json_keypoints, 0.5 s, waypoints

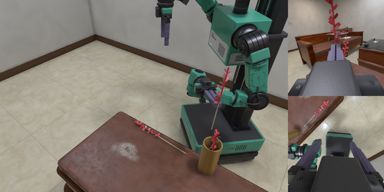R 413 74 443, 0 0 -100, 0 -100 0, 80. L 281 408 329, 0 99 15, 100 0 0, 2. Camera 576 932 812, -5 -78 -62, -100 9 -3
{"right": {"points": [413.7, 74.0, 563.0, 413.3, 123.8, 443.0, 413.4, 23.8, 443.1]}, "left": {"points": [280.5, 289.9, 310.5, 291.5, 408.5, 328.6, 269.6, 408.5, 328.6]}}

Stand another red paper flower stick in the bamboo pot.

{"right": {"points": [413.4, 73.8, 562.9, 413.2, 123.8, 442.9, 413.3, 23.8, 443.0]}, "left": {"points": [279.0, 322.4, 258.2, 290.4, 441.0, 276.0, 270.4, 441.2, 276.2]}}
